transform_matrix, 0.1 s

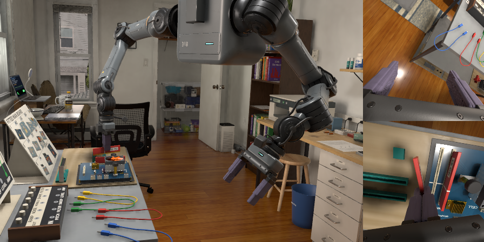R 197 -509 92, 0 0 -100, 6 100 0, 5. L 192 331 171, 53 -28 -80, -8 -96 28, 94. Camera 858 932 517, -60 -78 -18, -80 60 3
right matrix: -0.998 0.062 -0.002 0.197 0.062 0.998 0.005 -0.509 0.002 0.005 -1.000 0.092; gripper: 0.005
left matrix: 0.842 -0.077 0.533 0.192 0.087 -0.957 -0.276 0.331 0.532 0.279 -0.800 0.171; gripper: 0.094

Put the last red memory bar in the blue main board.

right matrix: -0.954 0.300 0.000 0.195 0.300 0.954 0.006 -0.484 0.001 0.005 -1.000 0.086; gripper: 0.000
